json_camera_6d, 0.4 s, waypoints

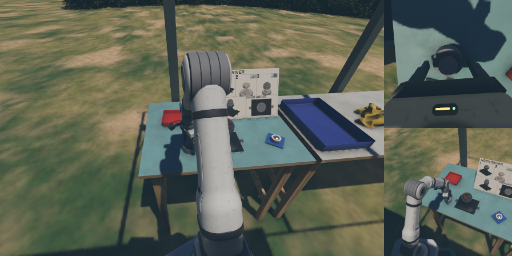R -12 82 880, 1 77 64, -48 -56 67, 92. Camera 668, 0 -76 -65
{"arm": {"position": [-0.012, 0.082, 0.880], "rotation": [-0.878, 0.312, -0.363, -0.478, -0.563, 0.674], "gripper": 0.092}}

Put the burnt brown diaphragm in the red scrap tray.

{"arm": {"position": [0.003, 0.011, 0.825], "rotation": [-0.999, 0.035, -0.032, -0.047, -0.644, 0.764], "gripper": 0.066}}
